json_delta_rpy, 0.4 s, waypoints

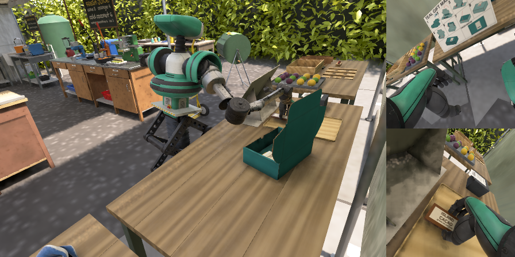R 419 -456 39, -2 6 -100, 98 19 0, 45, tips 16 18 124, 21 78 125, 4 78 125, -13 78 122, -28 75 109. L 408 240 143, -1 0 -100, -50 86 0, 62, tips 15 -9 124, 21 -85 125, 4 -85 125, -13 -86 122, -27 -88 109. Base. Camera -696 -1080 618, 52 72 -46, 78 -63 -9

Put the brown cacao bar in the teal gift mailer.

{"right": {"position": {"x": -35.3, "y": -39.4, "z": 57.4}, "rotation": {"roll": 0.0, "pitch": 0.1, "yaw": 0.1}, "grip": 0.32, "thumb": {"thumb_x": -0.5, "thumb_y": 14.0, "thumb_z": -2.7}, "index": {"index_x": 0.0, "index_y": -6.7, "index_z": -0.1}, "middle": {"middle_x": 0.2, "middle_y": -4.7, "middle_z": -1.0}, "ring": {"ring_x": 0.4, "ring_y": -1.9, "ring_z": 0.0}, "little": {"little_x": -0.1, "little_y": -0.2, "little_z": 0.0}}, "left": {"position": {"x": -0.6, "y": -0.2, "z": 0.1}, "grip": 0.65, "thumb": {"thumb_x": 0.1, "thumb_y": 0.2, "thumb_z": 0.0}, "index": {"index_x": 0.0, "index_y": -0.2, "index_z": 0.0}, "middle": {"middle_x": 0.0, "middle_y": -0.2, "middle_z": 0.0}, "ring": {"ring_x": 0.0, "ring_y": -0.2, "ring_z": 0.0}}, "base": {"forward": 0.3, "left": -0.1, "turn_left": 0.0}}
